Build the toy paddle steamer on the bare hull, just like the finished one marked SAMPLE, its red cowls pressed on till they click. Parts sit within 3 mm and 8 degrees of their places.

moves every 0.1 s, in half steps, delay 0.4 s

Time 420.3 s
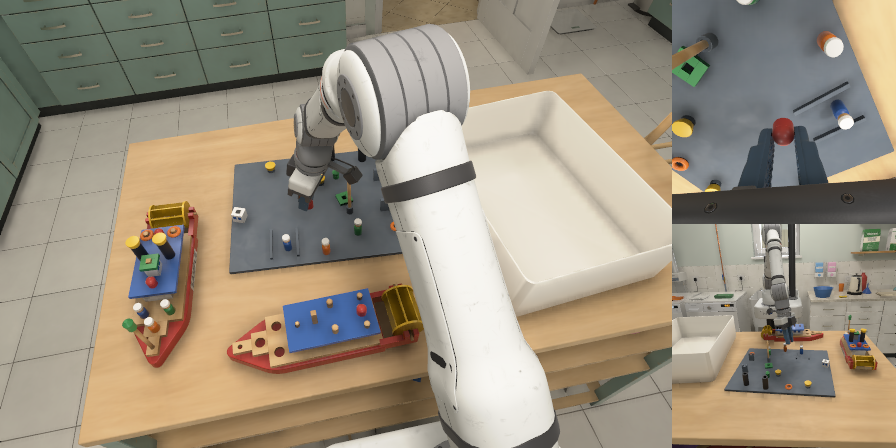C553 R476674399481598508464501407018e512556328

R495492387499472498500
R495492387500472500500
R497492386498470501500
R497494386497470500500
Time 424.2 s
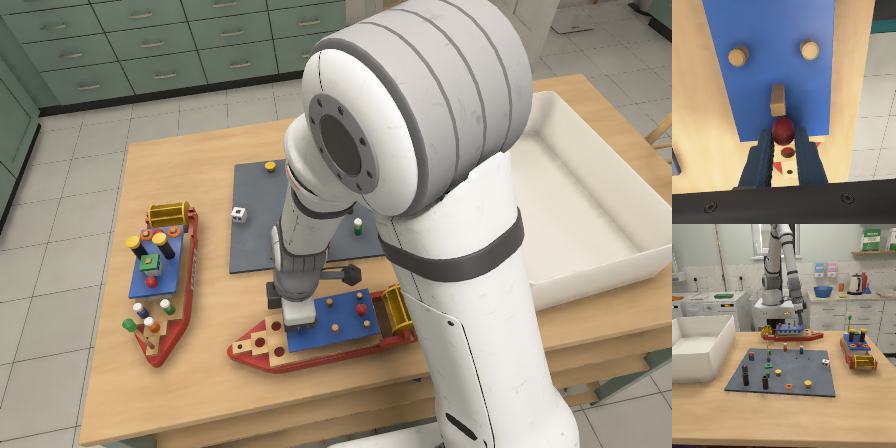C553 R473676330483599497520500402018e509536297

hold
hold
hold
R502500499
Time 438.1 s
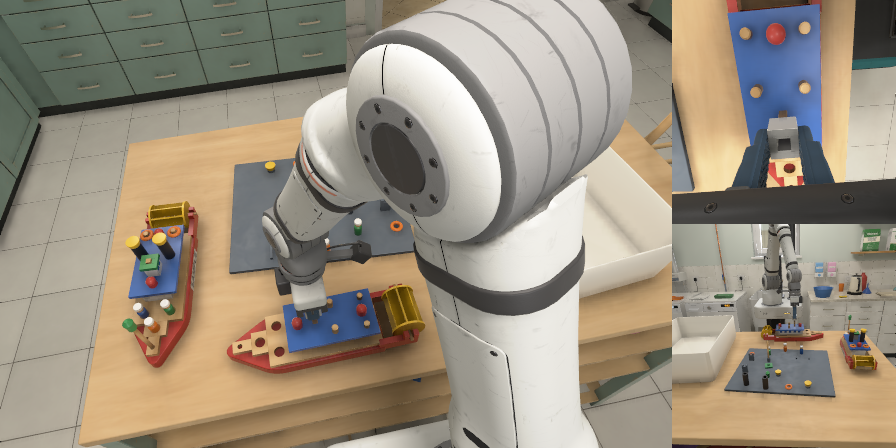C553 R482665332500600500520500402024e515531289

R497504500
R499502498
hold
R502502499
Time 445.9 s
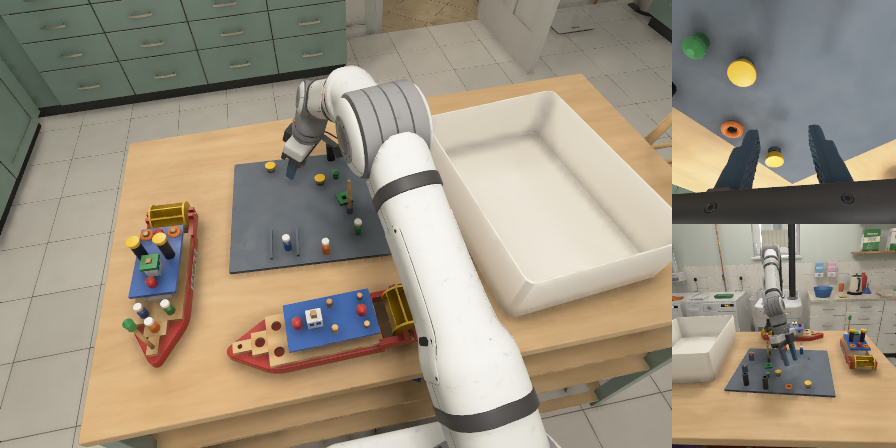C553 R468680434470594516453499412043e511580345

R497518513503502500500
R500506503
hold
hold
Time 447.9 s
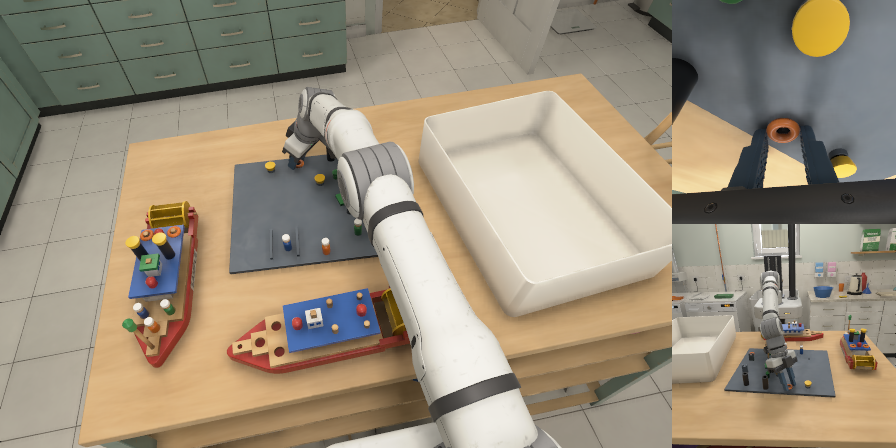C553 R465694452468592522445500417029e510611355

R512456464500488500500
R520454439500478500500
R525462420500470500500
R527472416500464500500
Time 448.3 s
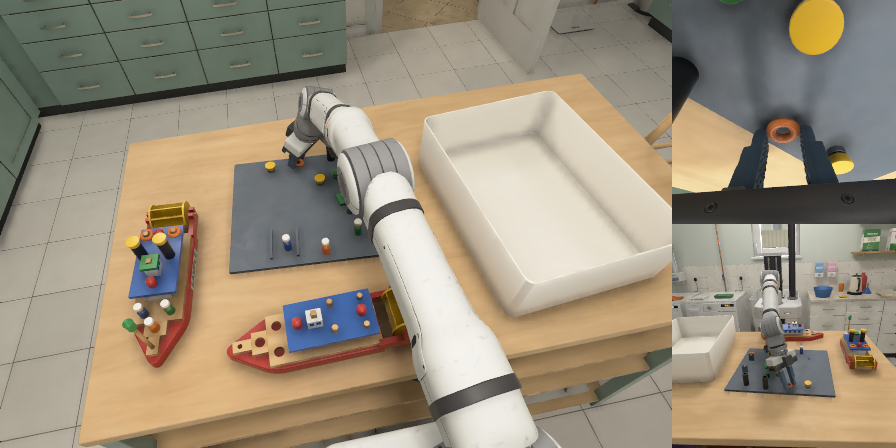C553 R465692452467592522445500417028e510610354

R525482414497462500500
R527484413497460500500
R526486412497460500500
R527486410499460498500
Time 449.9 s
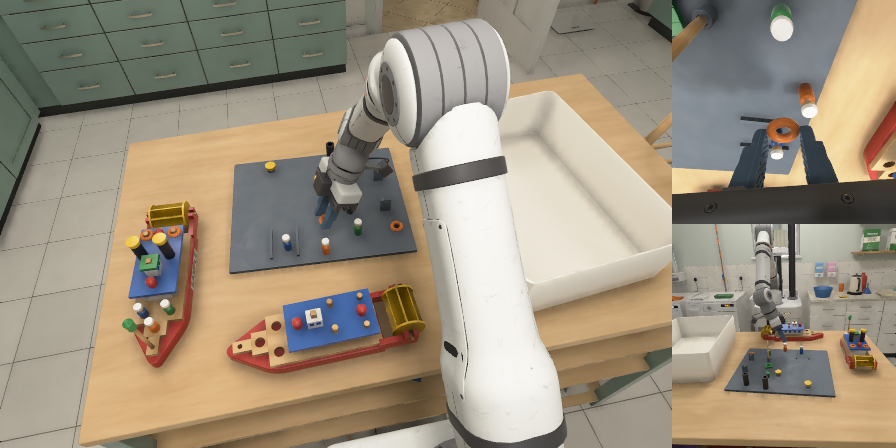C553 R486675386464592486539501408028e521556331

R530486413499460498500
R531486415499460498500
R531486415499462498500
R531486415499462498500
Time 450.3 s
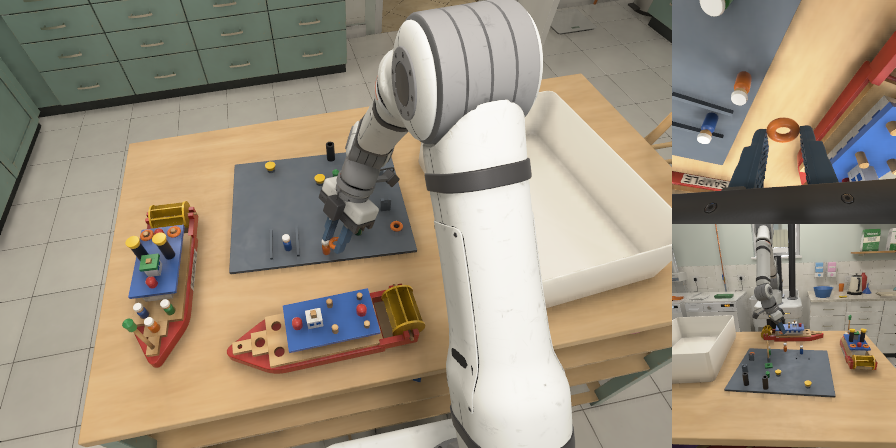C553 R492673368469592477563501422028e523549324

R529488416500460500500
R531490415498462501500
R529496416497468500500
R529508422499476498500
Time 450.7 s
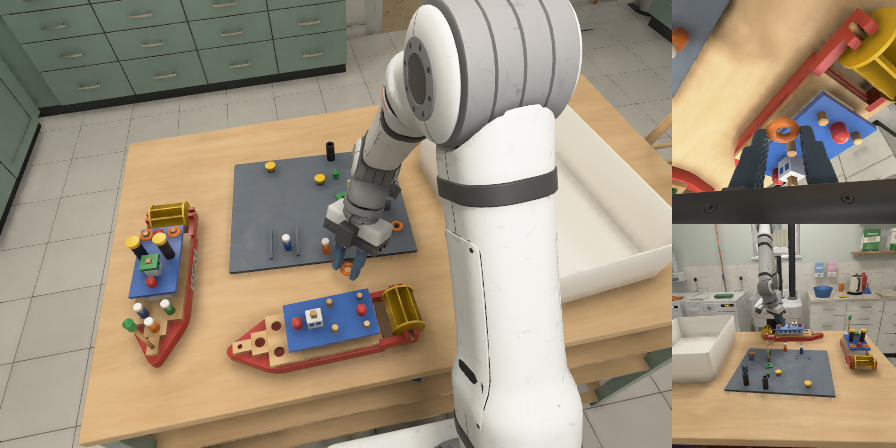C553 R498670350478592469582500442028e524542316

R519522448499486498500
R508530475500494500500
R501522494
R502510499
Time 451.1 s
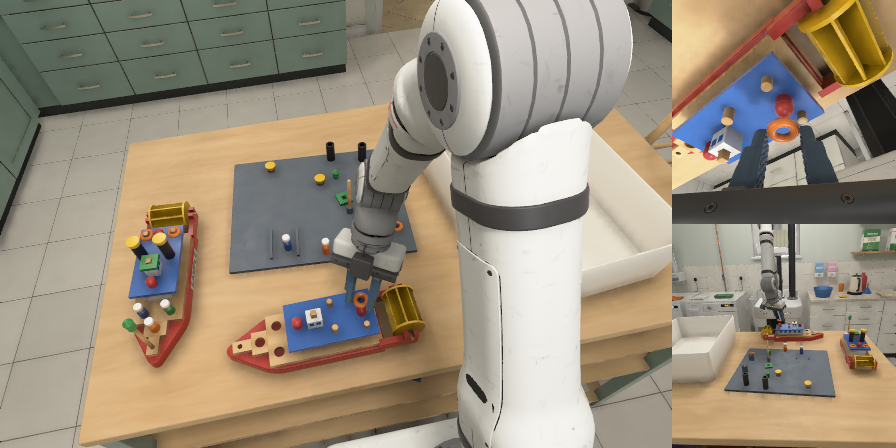C553 R503668335485592464592501462028e525537307

R502500499
hold
hold
R500504500
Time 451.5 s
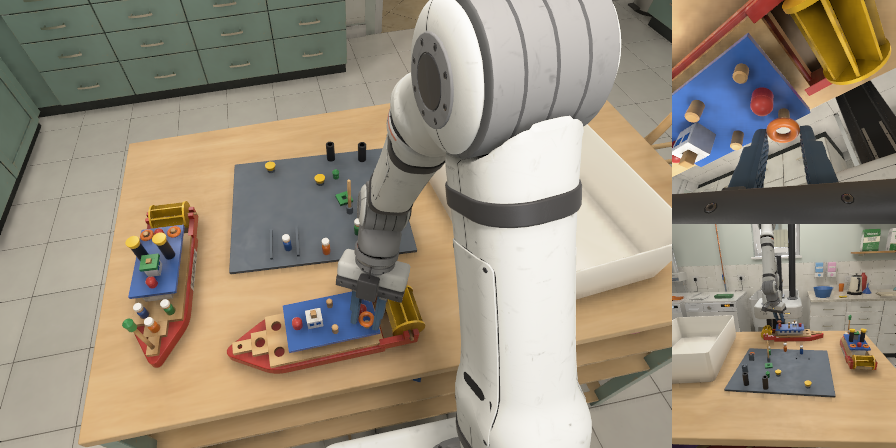C553 R505673328487592463595500468028e524537308

R500508497
R499510498
R500510500
R500508500
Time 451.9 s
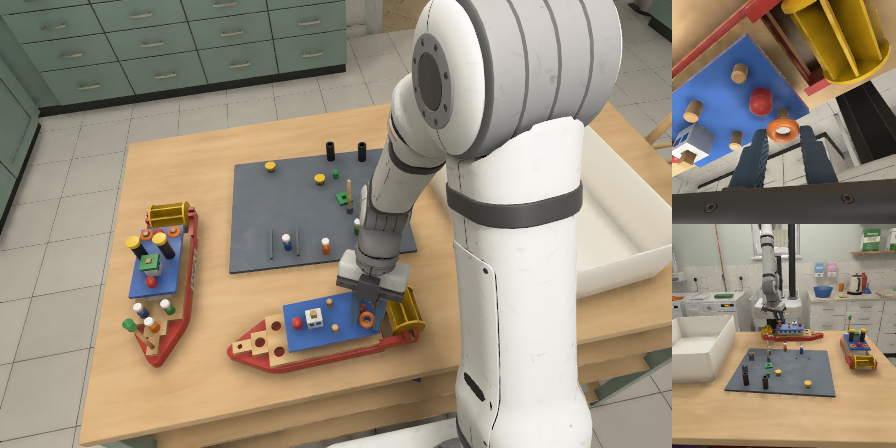C553 R506673328487592463595500468028e525537308

R500508500
R500508500
R500510500
R500510500
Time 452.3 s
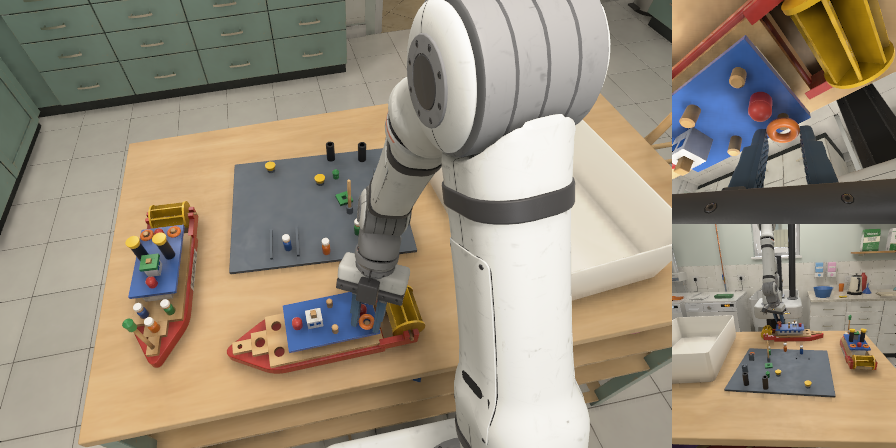C553 R506676327487592464595500468028e524538309

R500508500
R500504500
hold
hold
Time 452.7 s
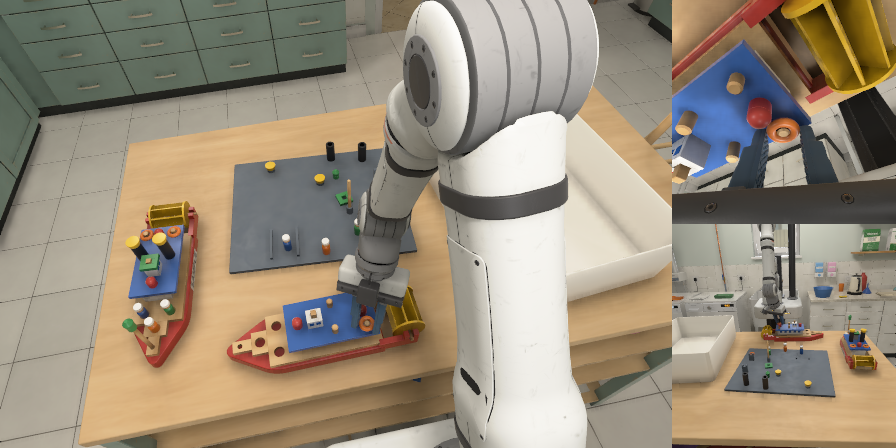C553 R506677327487592463595500468028e524539311

R500500500500500500510
hold
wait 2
R500488500
R501466502
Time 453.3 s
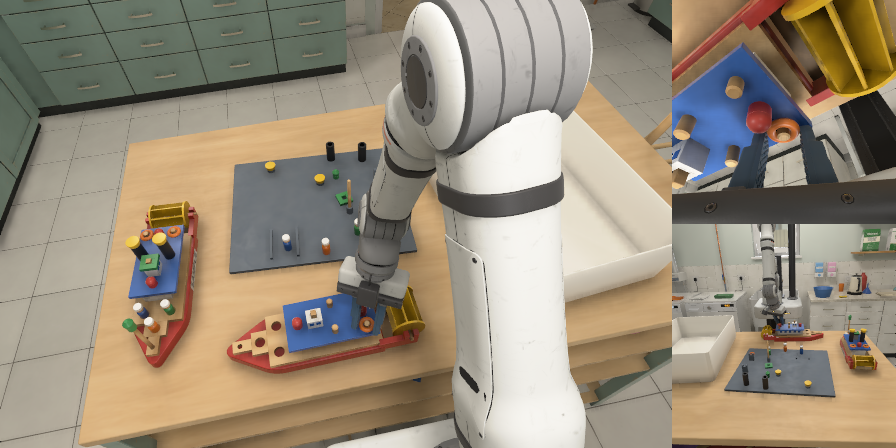C553 R506678328487592464595500468028e523540312

R507450521502496499505
R518448553506490498500
R527466586513482497500
R534490610517476496500
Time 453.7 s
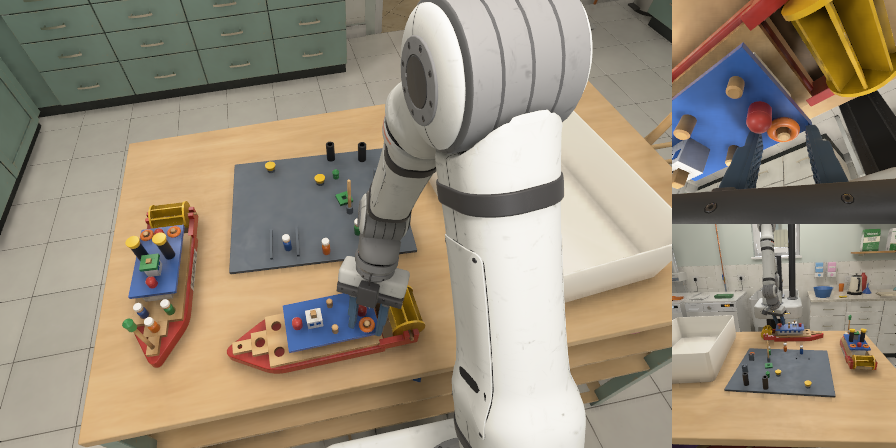C553 R505678328487592463595500468038e523539311

R536512616520474496500
R536526618520472496500
R536532616522472498500
R534536617523472499500
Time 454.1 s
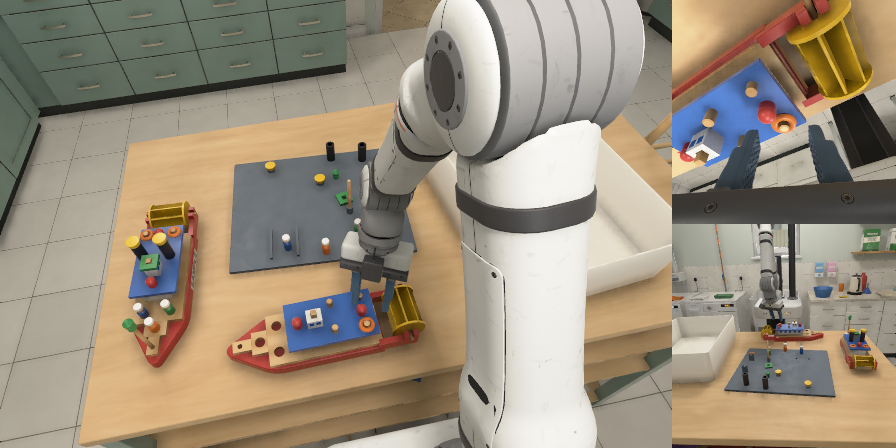C553 R509668337491594467597500474043e526536307

R533540615523472499500
R533542615523472499500
R532542611521474501500
R531540607520478502500
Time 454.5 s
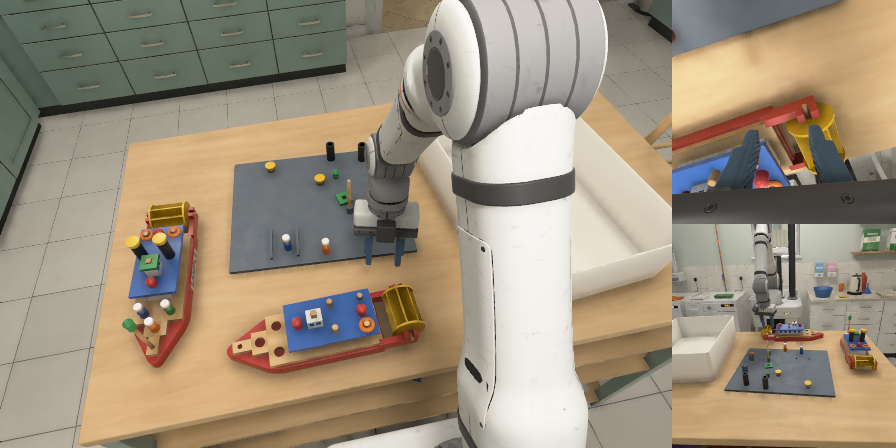C553 R516672361498598479600501493043e528542316

R524538586515484503500
R515538555
R506532526
R502518509
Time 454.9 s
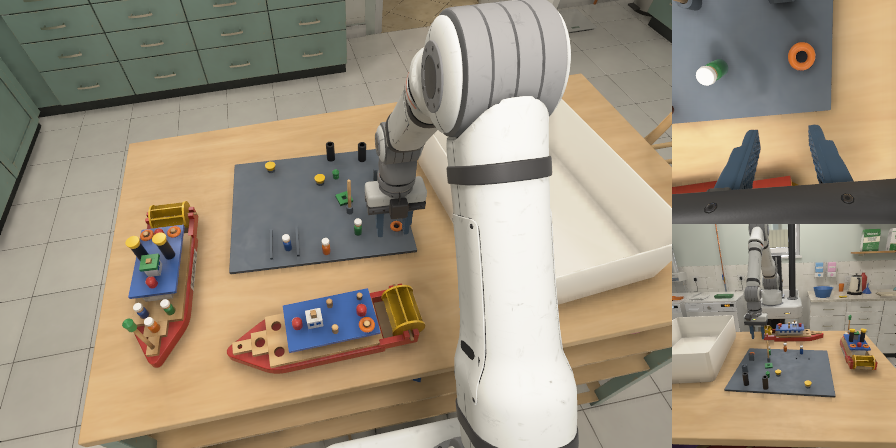C553 R523680384501600494599500512043e530551328

hold
hold
hold
R500516500
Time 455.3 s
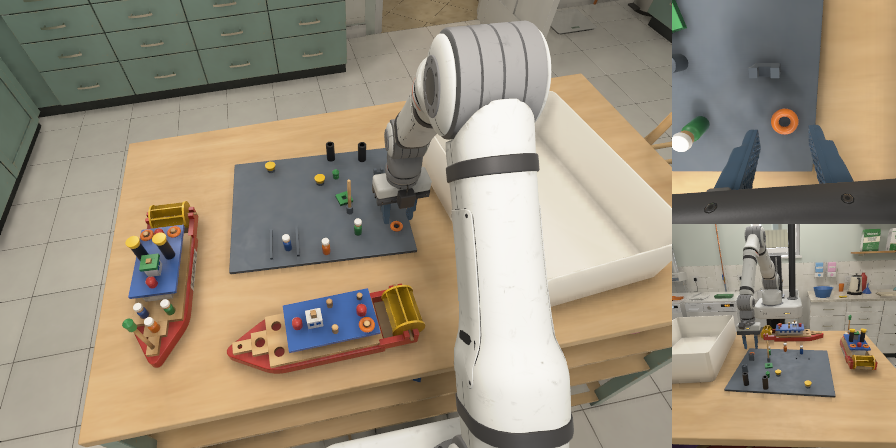C553 R527687397500600500598500519043e532559336

R499532498
R499536498
R500528500
R500514500
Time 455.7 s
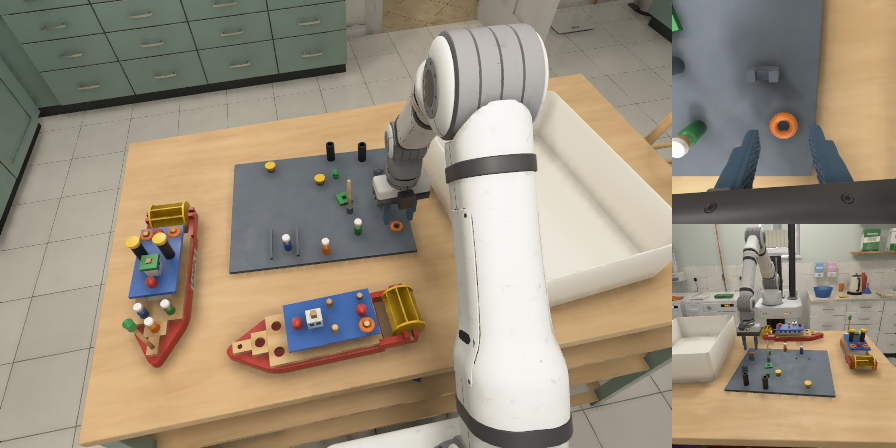C553 R527688397500600500598500519043e532560336

hold
hold
R500500500500500500472
R500500500
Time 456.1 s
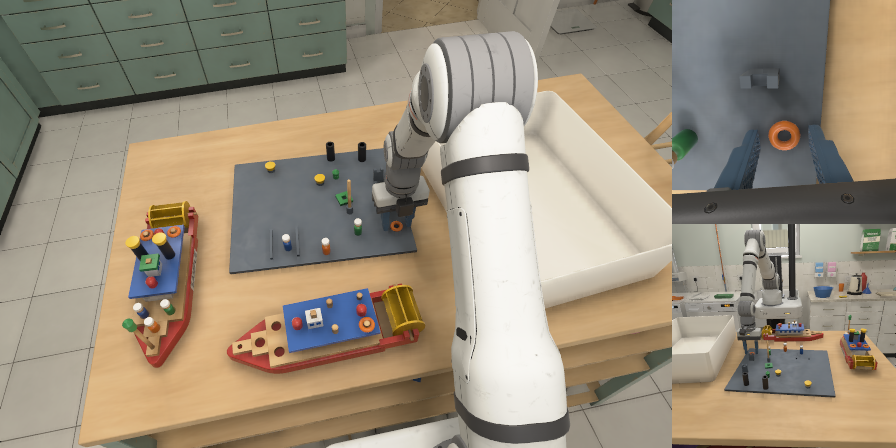C553 R527694397500600500598500519043e532563339

hold
hold
hold
hold
R500496500
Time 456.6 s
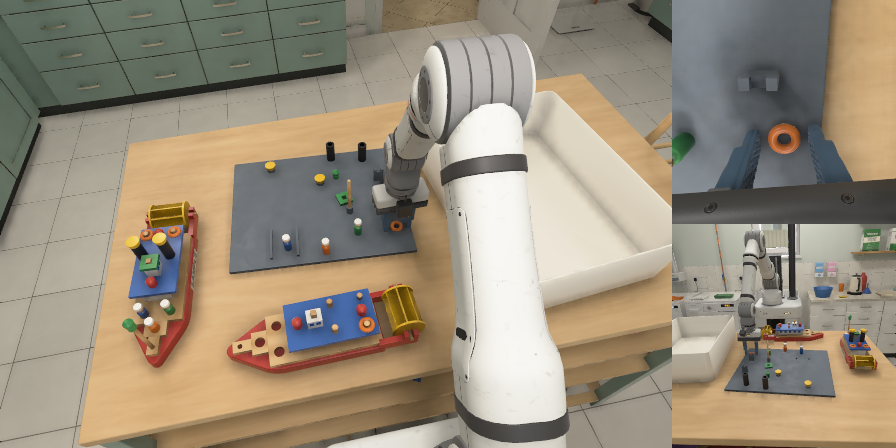C553 R527695397500600500598500519042e532564339

R499484496
R497470490
R489454470
R479446450
R470446429
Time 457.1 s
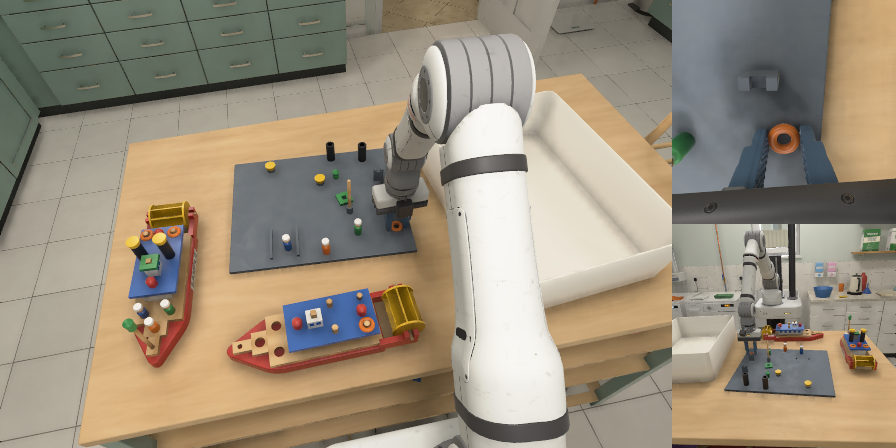C553 R527695397500600500598500519028e532564339

R464452416
R461460408
R461464408
R461466408
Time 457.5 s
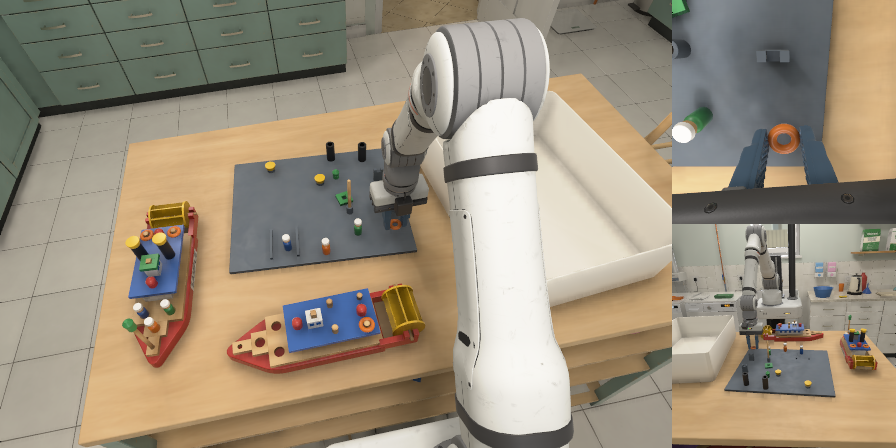C553 R525688393500600501598500519028e531556333

R459466407
R459466407
R461470408
R464480413
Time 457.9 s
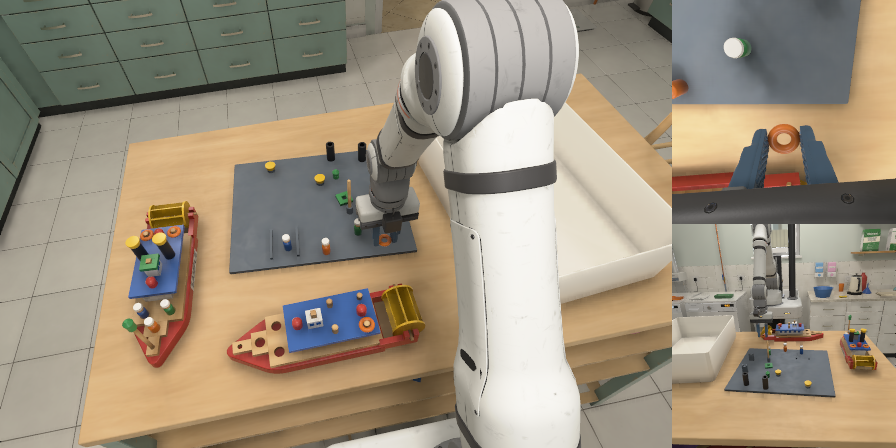C553 R517678374500600501598500519028e527544319

R468494423
R479514450
R489526478
R497522497
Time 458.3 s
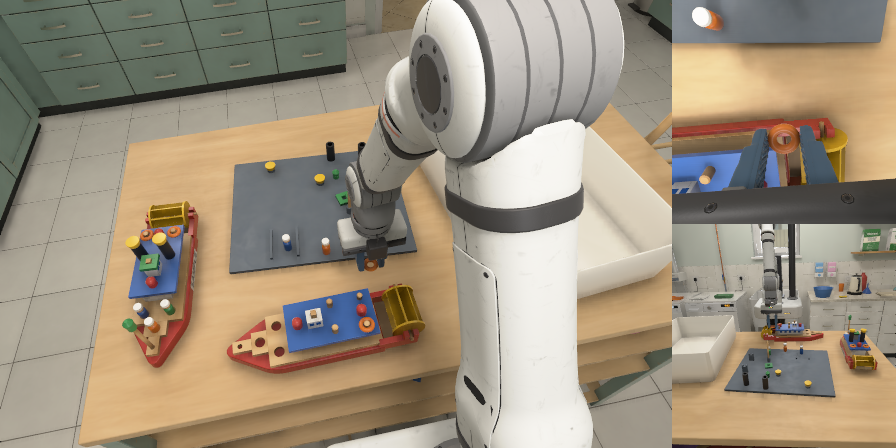C553 R508671355500600501598500519028e524536305

hold
hold
hold
R500500500
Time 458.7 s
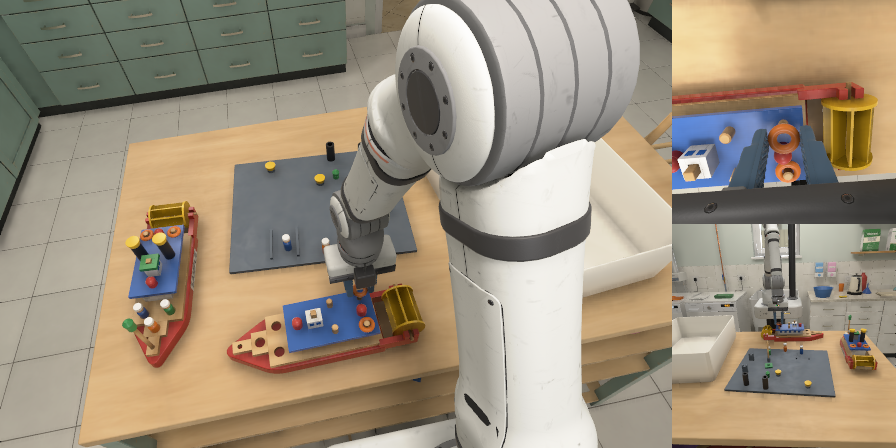C553 R503673344500600501598500519028e521534301

R500504500
R500508500
R500510500
R500510500
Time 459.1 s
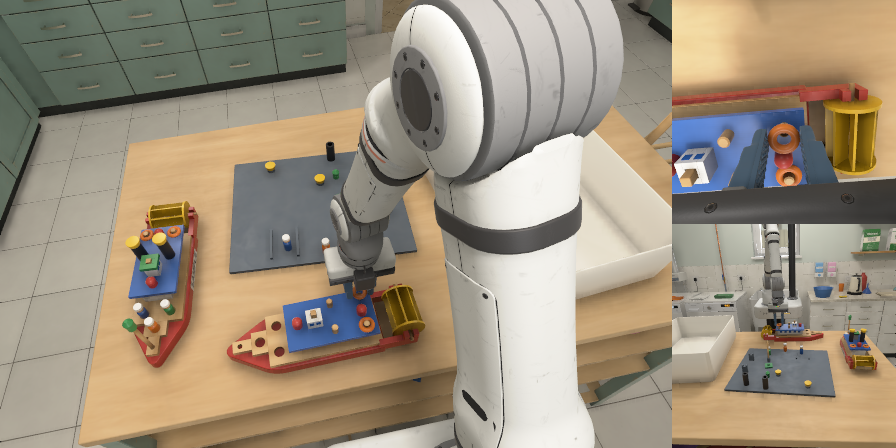C553 R503674344500600500598500519028e521535302

R500508500
R500508500
R500508500
R502510499
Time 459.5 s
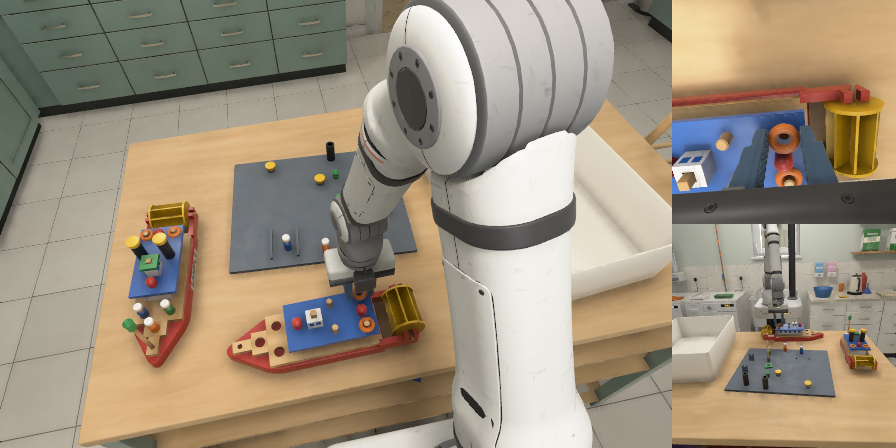C553 R503676344500600500598500519028e520535303

R502510499
R500508500
hold
hold
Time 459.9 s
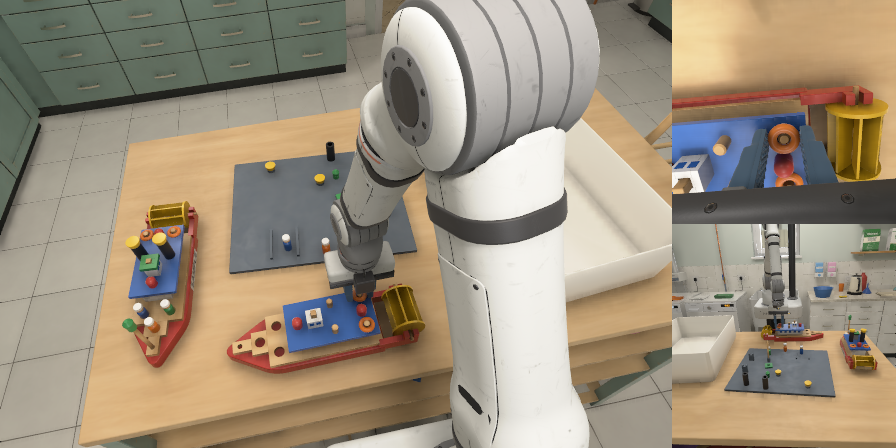C553 R503677344500600500598500519028e520536304

R500500500
hold
R500500500499500498510
hold
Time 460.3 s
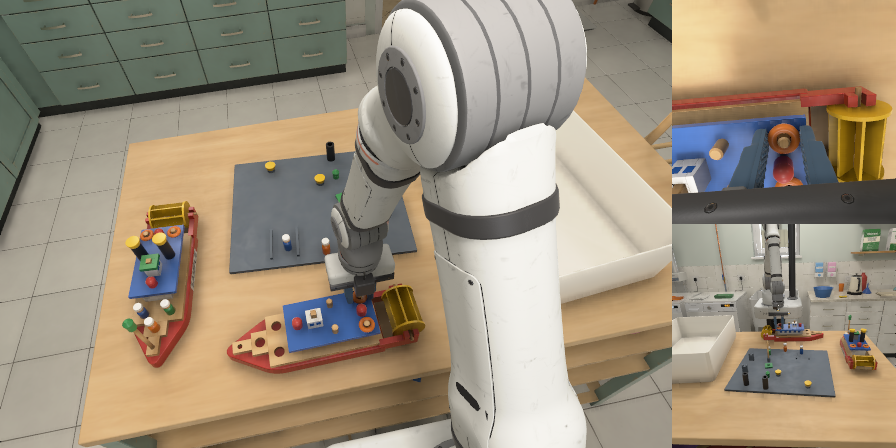C553 R503679344500600500598500519028e519537306

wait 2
R500496500
R500480500
R499462508500498500510
R496458539
R494464578497496500500
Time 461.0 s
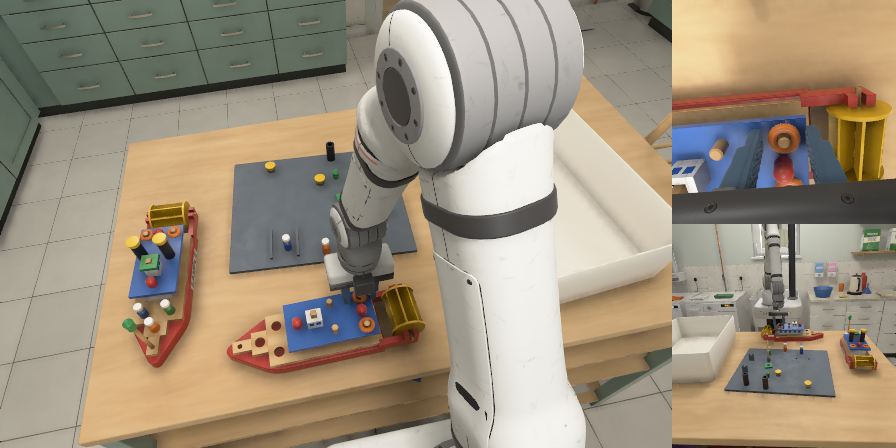C553 R503679344500600500598500519038e519537306

R492474603493496498500
R491478611493494498500
R491478611493494498500
R491478611493492498500
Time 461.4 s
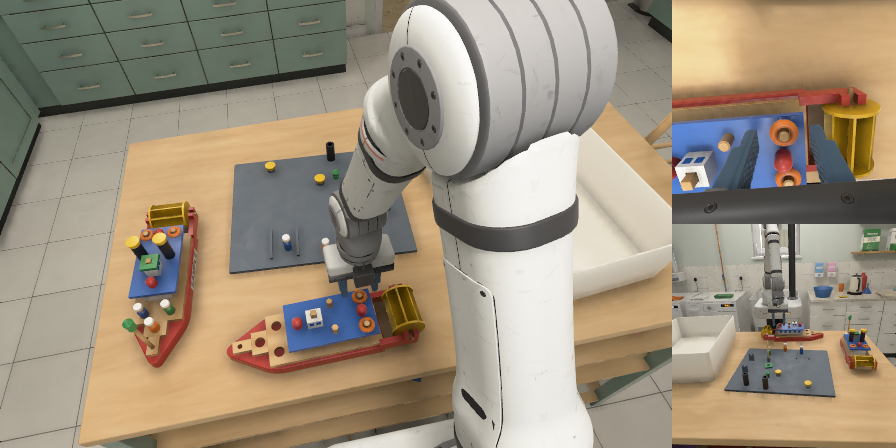C553 R503673347500600500598500520048e521535302

R489480613493492498500
R489480613493494498500
R491478611493494498500
R491480611493492498500
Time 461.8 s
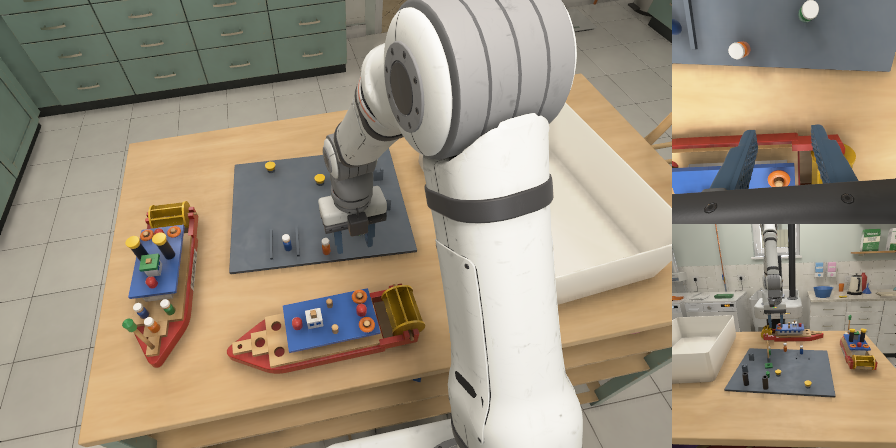C553 R501668368501600495597500524048e520541312

R491488611493492498500
R490504607494494499500
R492540587496494498500
R495576563495492497500
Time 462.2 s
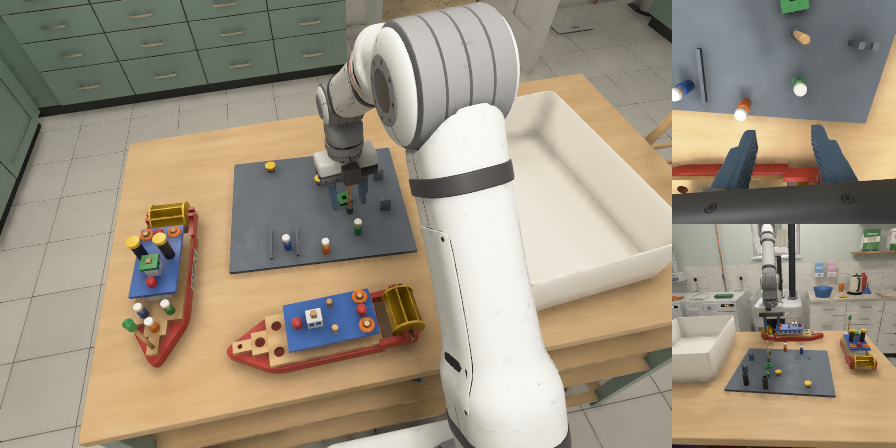C553 R500663392503599489596500529048e519551325

R498598535495494497500
R500600518496496498500
R499582506
R498558501
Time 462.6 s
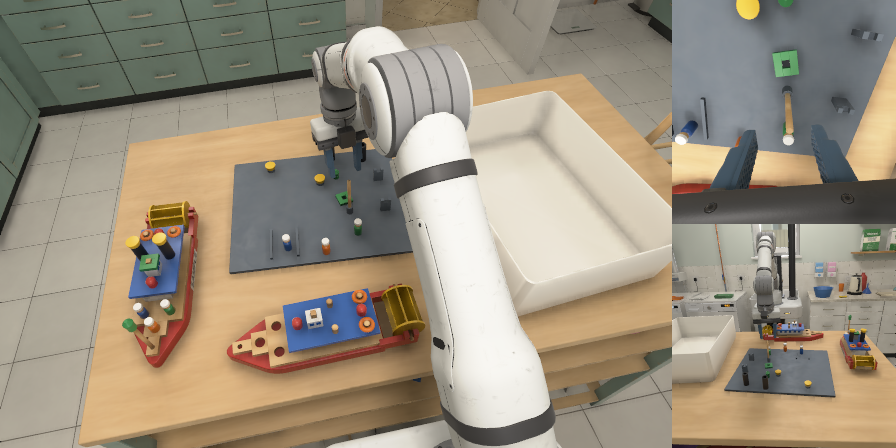C553 R498663411505599485594501533048e517568340

R499530498
hold
hold
hold
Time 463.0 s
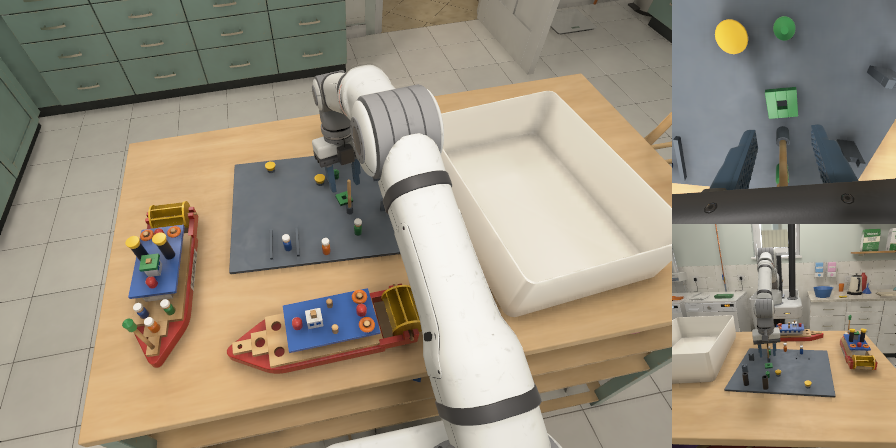C553 R498683418507598481593500537048e515585349

R500516500
R500532500
R500536500
R500528500
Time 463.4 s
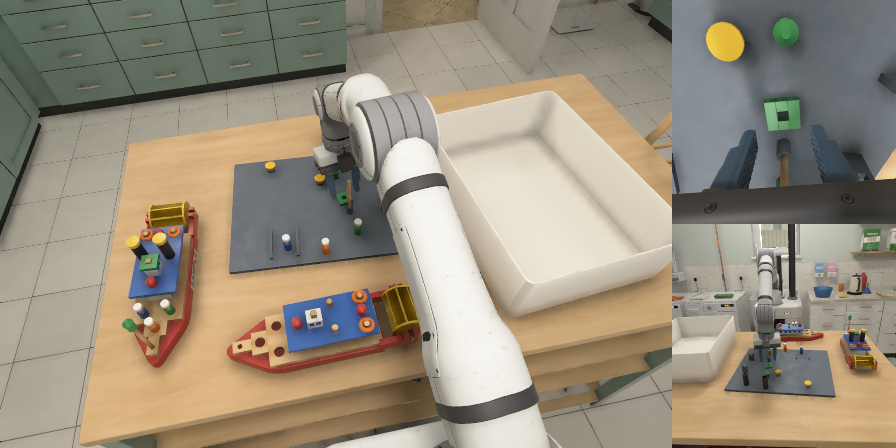C553 R498687418507598482593500537048e514586349

hold
R500504500
hold
R500500500500498500472
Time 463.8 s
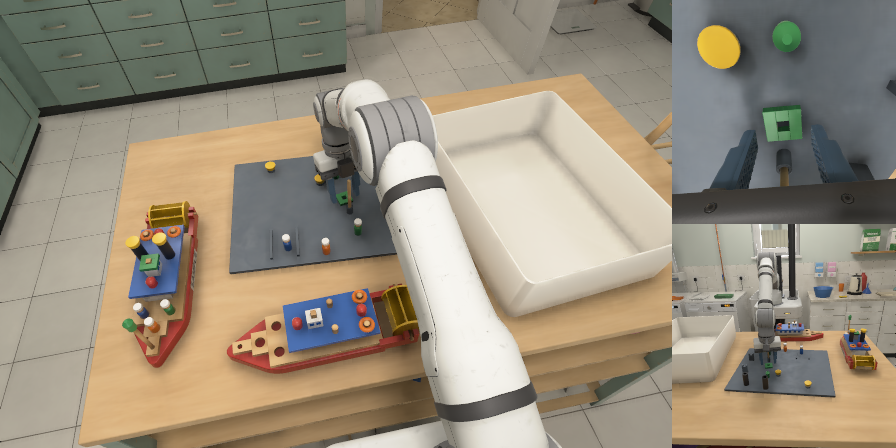C553 R498692418507598482593500537048e514589350

hold
hold
hold
hold
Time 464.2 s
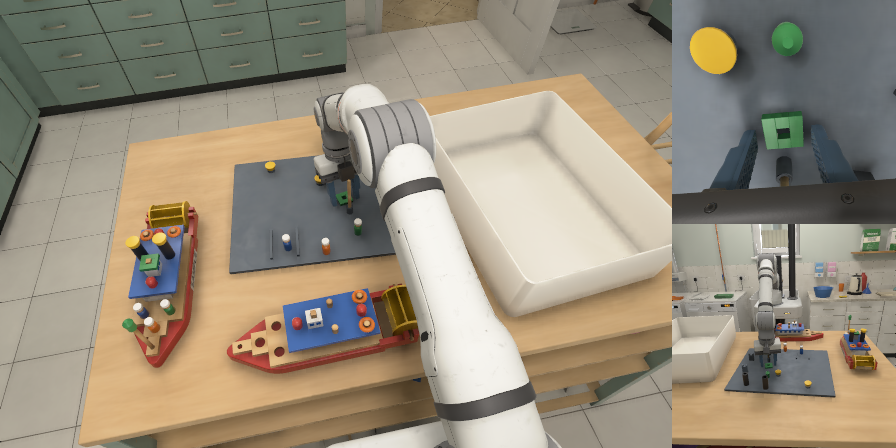C553 R498694418507598482593500537048e514591351

hold
R500488500
R500470500
R500442497500502500500
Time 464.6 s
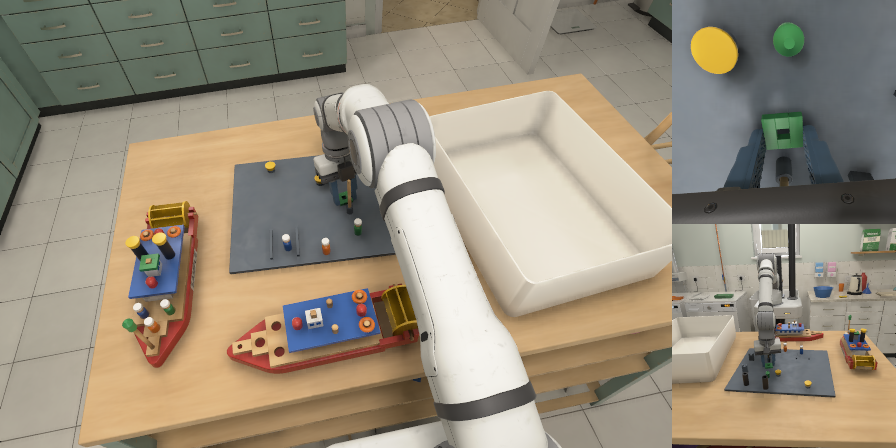C553 R498694418507598482593500538033e514591351

R501416494
R501396492500504500500
R500384487500506500500
R498382478500506500500
R495386465500504500500
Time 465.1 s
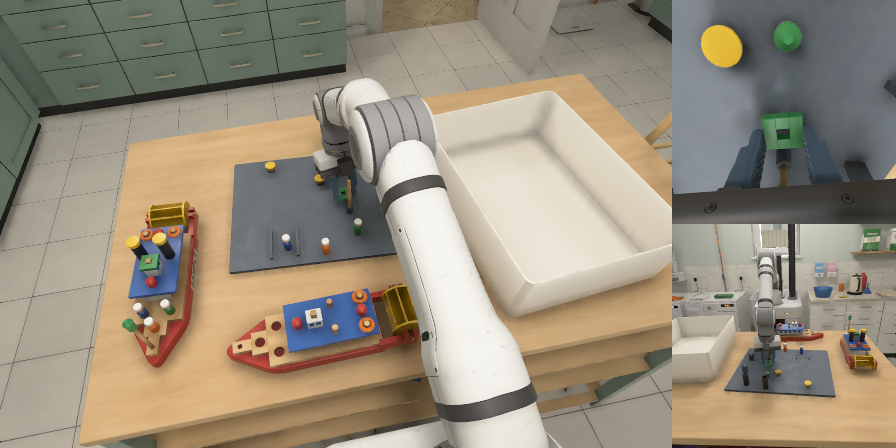C553 R497688418507598482593500537033e514587350

R491396448499506498500
R488410429499506498500
R485440409497506500500
R483476392498504501500
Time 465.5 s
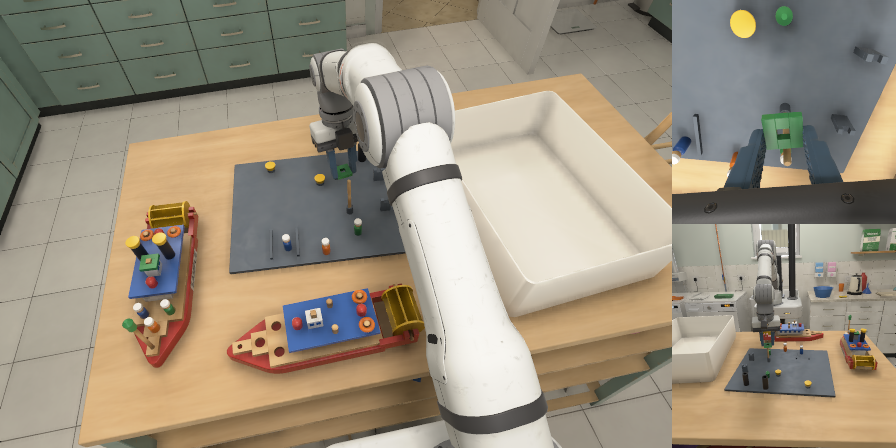C553 R497666415506598482594500534033e516573343

R483506385498506501500
R481522383500506500500
R481528383499506498500
R481530383499504498500
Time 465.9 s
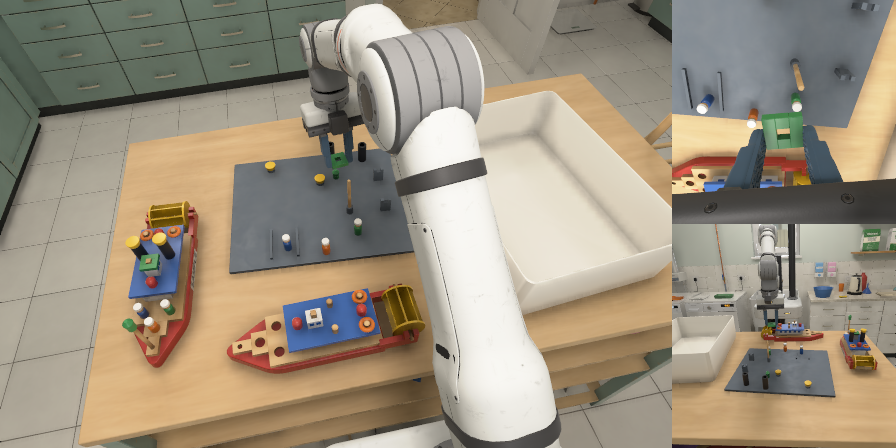C553 R495648402506598482595500530033e516556330

R480528384498504501500
R481528386498506501500
R483528385498506501500
R483530385500506500500
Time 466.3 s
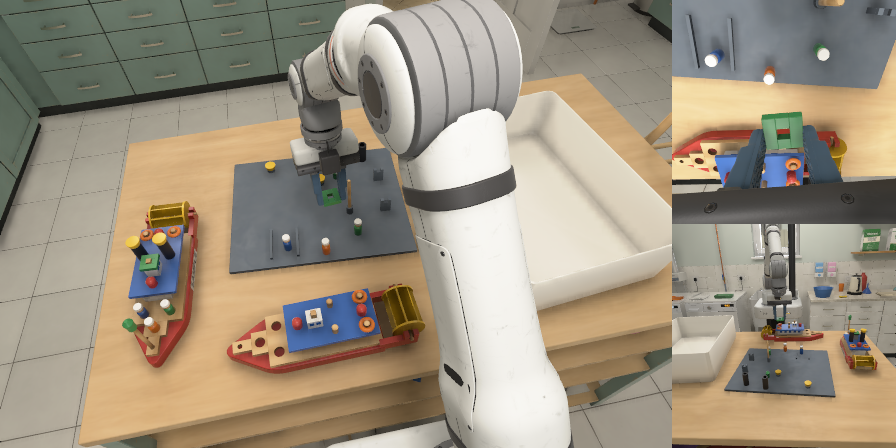C553 R491651378505598482596500526033e516544316

R482528387500506500500
R483526392
R487528415
R492532450
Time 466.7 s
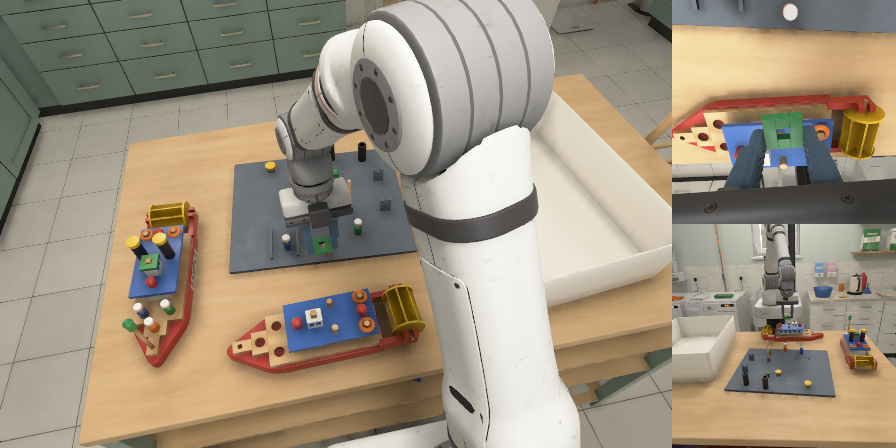C553 R487658354505598481597500523033e515537305

R496528480
R499514496
hold
R500498500500502500500
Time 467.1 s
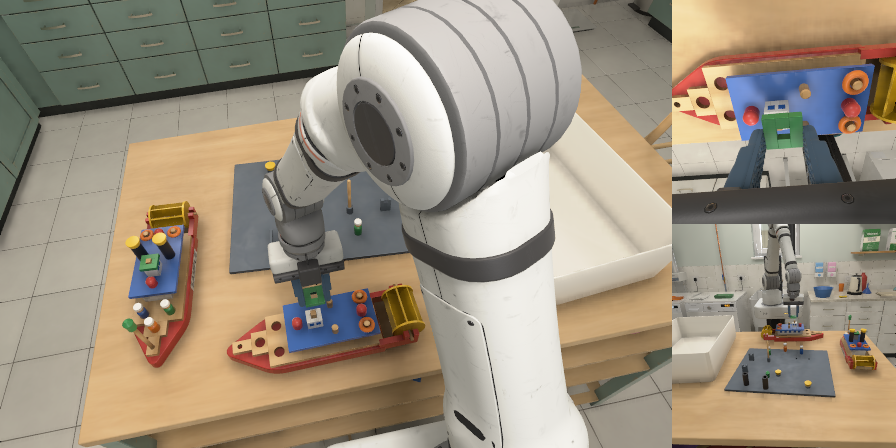C553 R483664333504598481598500520033e513534296

hold
hold
R500502500
R500506500
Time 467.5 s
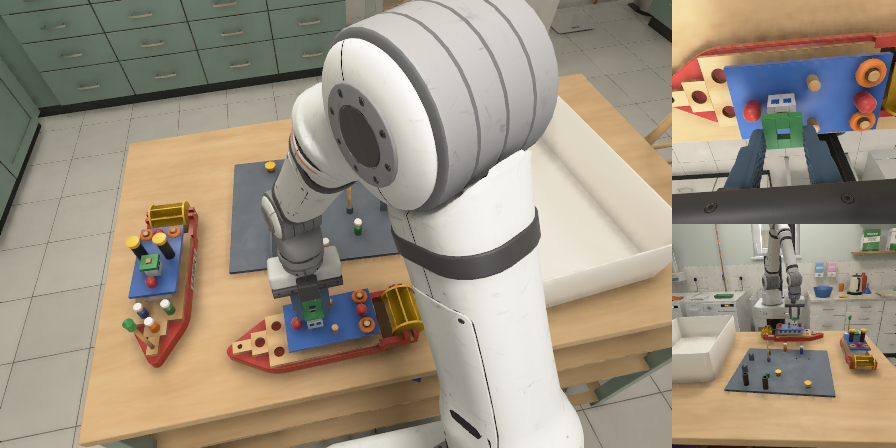C553 R483667330504598481598500520033e512535297

R500510500
R500510500
R500506500
R497502500
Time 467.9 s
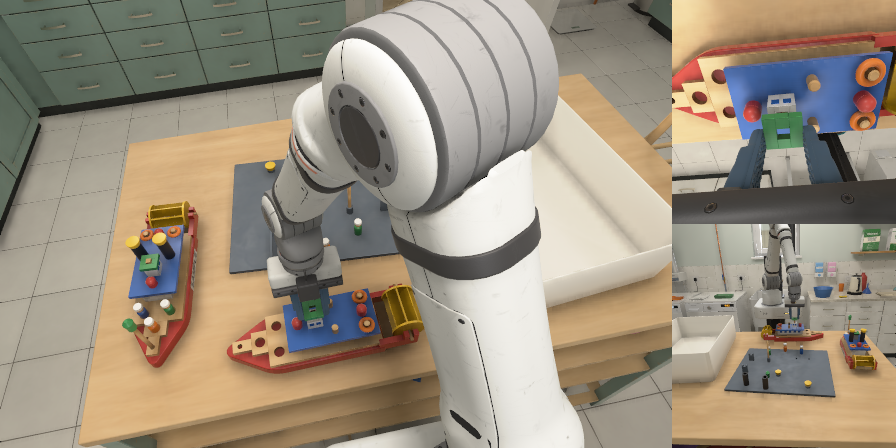C553 R483667330504598481598500519033e512535297

hold
R502502499
hold
R503502500
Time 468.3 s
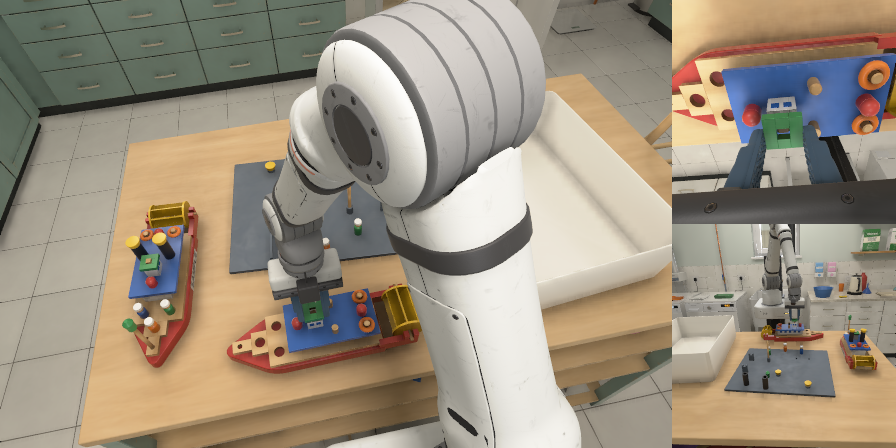C553 R483669330504598481598500519033e511536298

R501500502
R500500503
R498500501
R497502500
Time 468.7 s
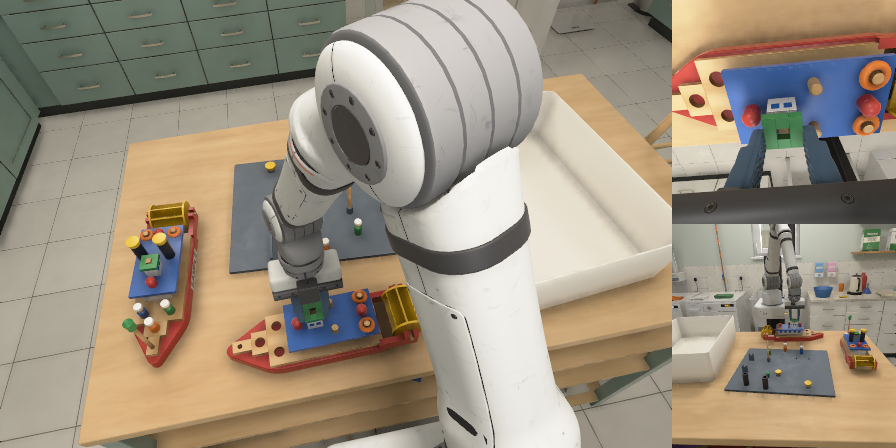C553 R483670330504598481598500519033e511536299

R499504498
R500506500
R502508499
R500510500
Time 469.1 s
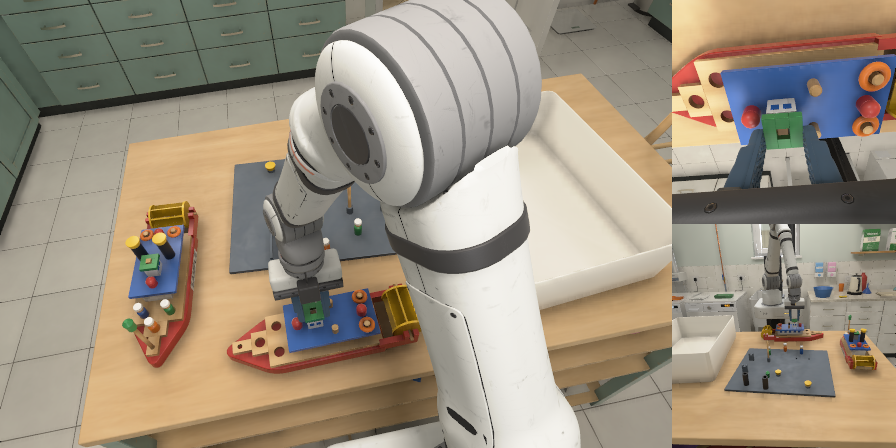C553 R483670331504598481598500519033e511536299

R500508500
R500504500
hold
hold
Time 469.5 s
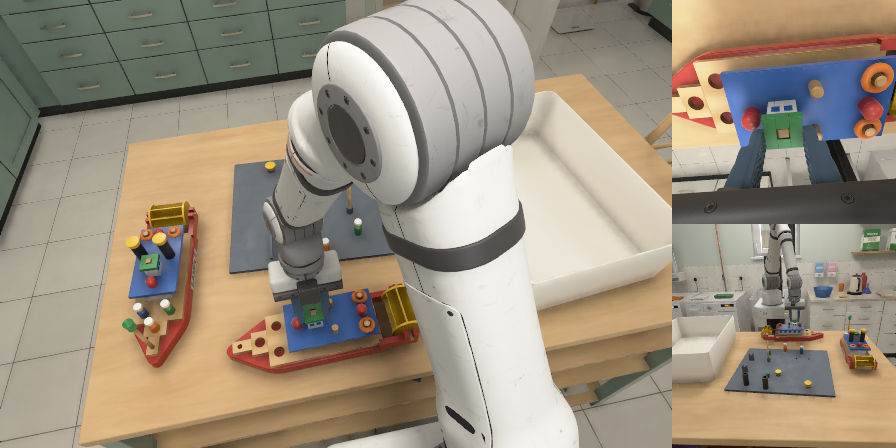C553 R483671330504598481598500519033e510536300

R500500500501500502510
hold
hold
hold
hold
